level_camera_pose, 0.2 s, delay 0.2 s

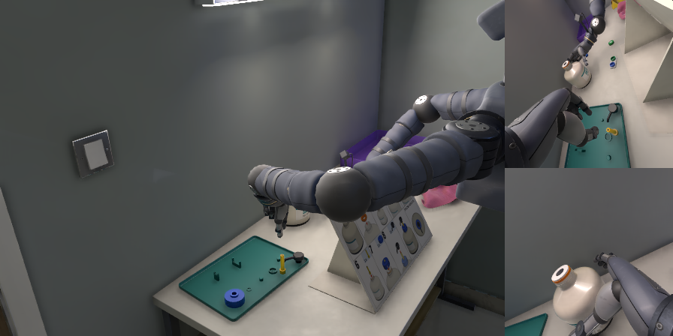R 123 689 1350, -83 39 -41, -44 0 90, 96, tips 15 -30 113, 21 123 113, 4 123 114, -13 124 110, -29 119 91. L 44 632 1036, 0 100 1, -28 1 -96, 13, tips 15 -27 124, 15 -67 126, 6 -43 74, -10 -40 66, -21 -39 60. Base. Camera 775, -2 40 92, 100 6 0
R531672587417539459456500590096t500500500i500500500m500500500r500500500l500500500 L511658509500600501472501404013t500500500i500500500m500500500r500500500l500500500 B500500500

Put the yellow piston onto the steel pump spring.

R531672588r500501499l500501498 L511672507500600500453500412013r500501499
